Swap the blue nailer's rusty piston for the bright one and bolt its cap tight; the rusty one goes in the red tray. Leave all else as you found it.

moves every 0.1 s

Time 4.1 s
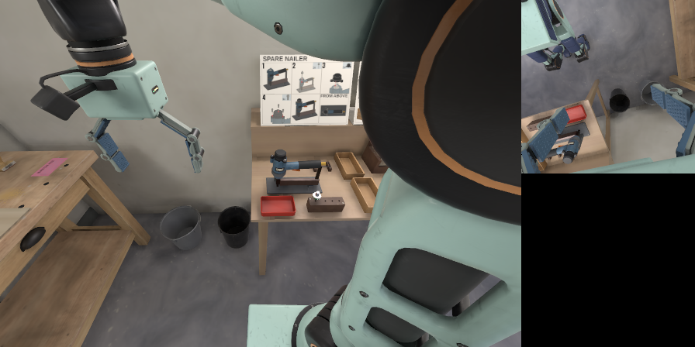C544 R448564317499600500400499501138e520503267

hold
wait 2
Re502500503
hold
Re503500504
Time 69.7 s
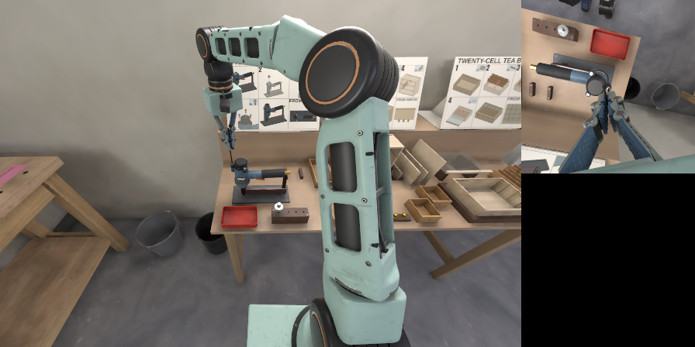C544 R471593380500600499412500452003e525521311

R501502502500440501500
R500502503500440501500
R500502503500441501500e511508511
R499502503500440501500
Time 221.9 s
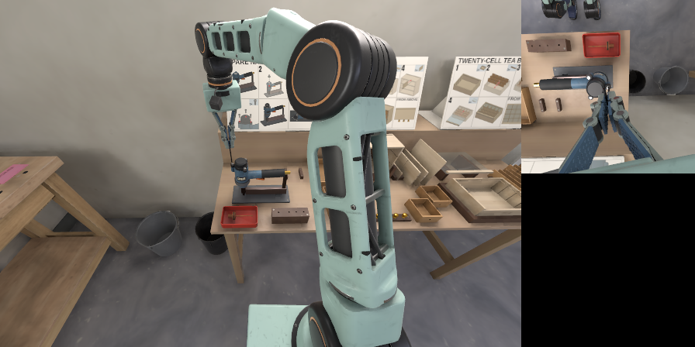C544 R471590379500600500403500475003e521519307

R503500502500441500500
R502500502499441500500
R501501503499441500500
R501501503500440500500
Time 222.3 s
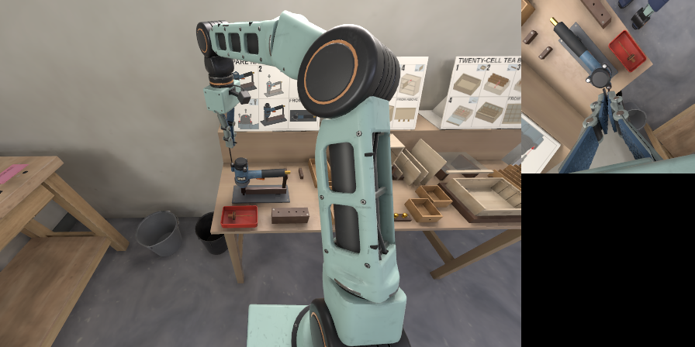C544 R472590380500600500468500405003e525520310

R500500502500440500500e511507510
R500500502499440500500
R499500503499440500500
R498501503499440500500
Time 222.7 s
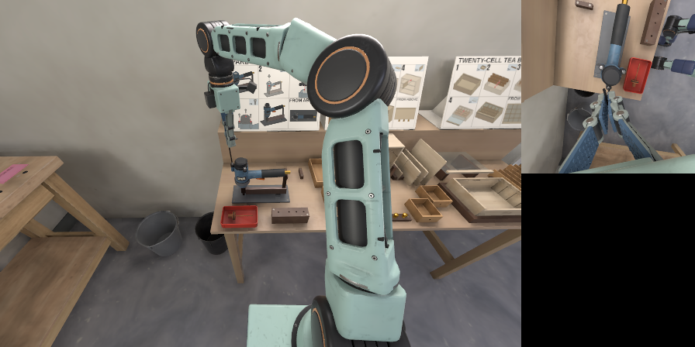C544 R472590381500600500555500416003e529524314

R498500502500441500500
R497500502500440501500
R498501501499444500500
R498502500499451500500
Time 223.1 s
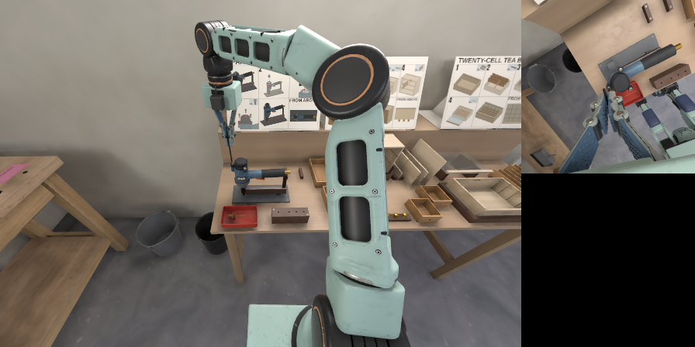C544 R471590382500600500599500488003e531527318

R498504500500471500500
R499505500500490500500
R500505500
hold
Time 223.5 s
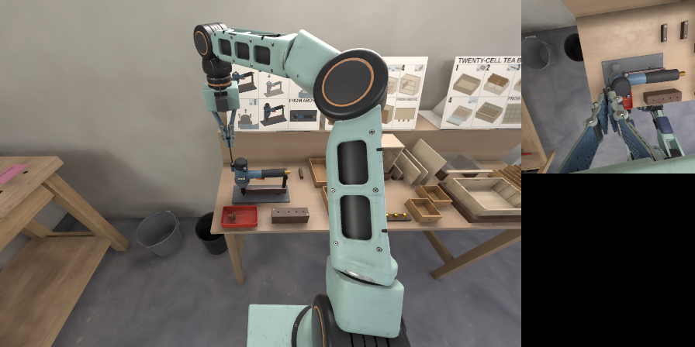C544 R470591382500600500599500514003e532528320

hold
R499501500
R499498500
hold
R500500500
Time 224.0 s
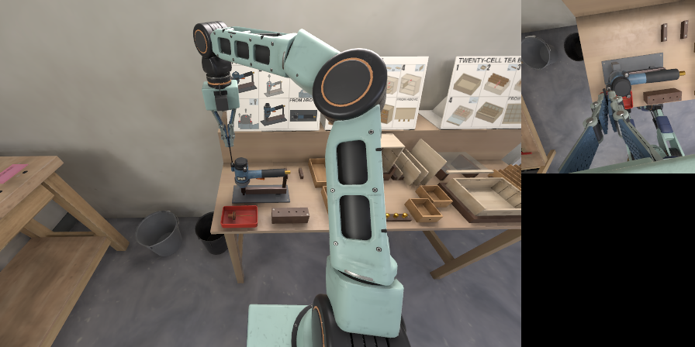C544 R470591382500600500599500514003e531528319

R500503500
R500505500
hold
hold
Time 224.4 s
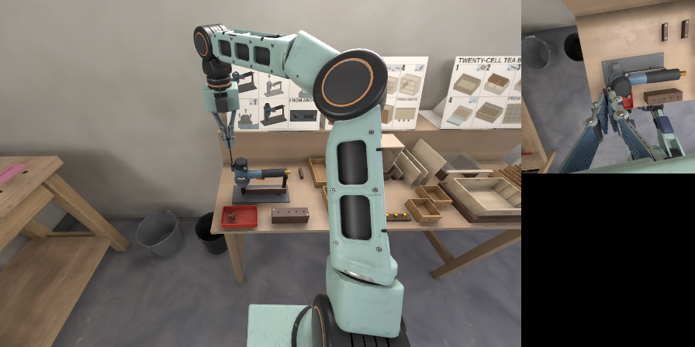C544 R470592382500600500599500514003e531528320

R502501500500524500500e501498498
R503501500501549500500
R503501499501559500500
R502501498501559500500
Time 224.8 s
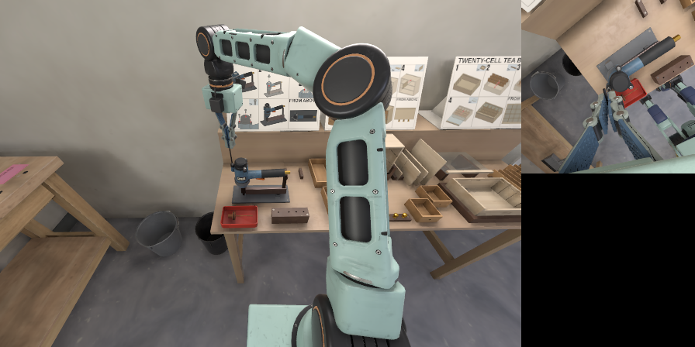C544 R471592382500600500591500458003e531526317

R501501498500559500500
R500501498500559499500
R500501497500560499500
R500501497501560500500e494493491
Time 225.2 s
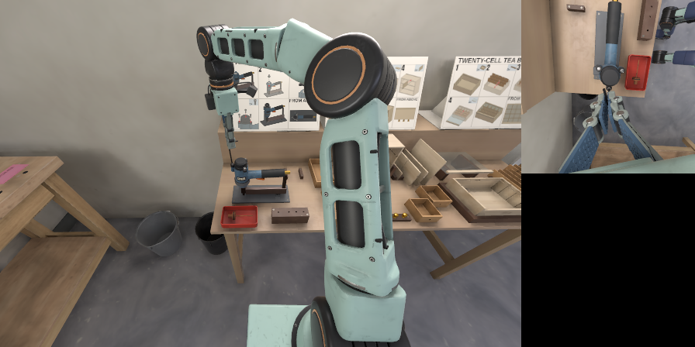C544 R472592381501600500535500406003e527522313

R499501497501559500500
R498501498500559500500
R497501498500560500500
R497501498501560500500
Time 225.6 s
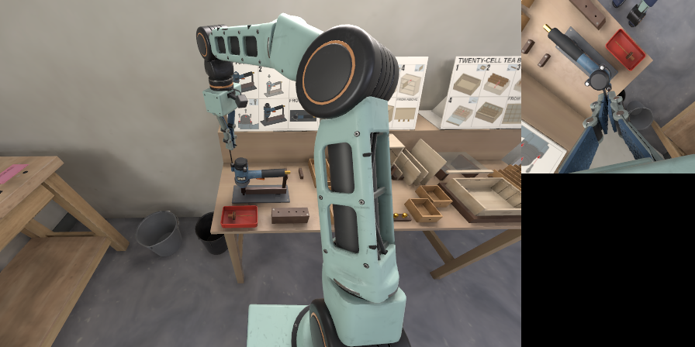C544 R472592380501600499449500414003e523520309

R496501499501560500500
R496501500501559500500
R496501500501559500500
R497501501502559500500
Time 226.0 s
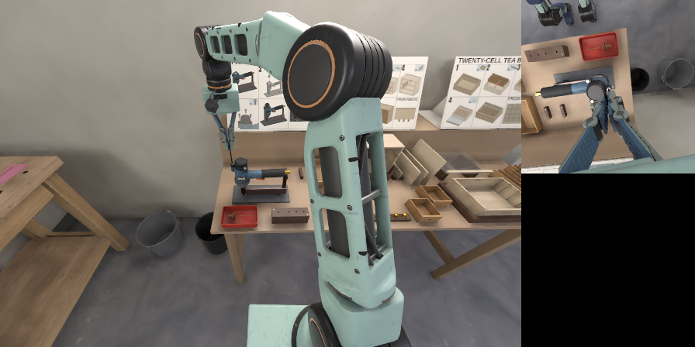C544 R470592379501600499400501498003e518519307

R497501502502559500500e495498496
R497501502501560500500
R498501503501559500500
R498501503501560500500
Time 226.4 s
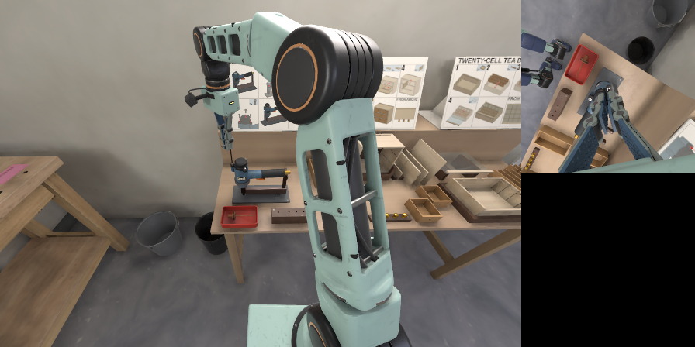C544 R469592380500600499435501576003e515519305

R499501503502560500500
R500501503501559500500
R500501503501560499500
R500500503501555499500
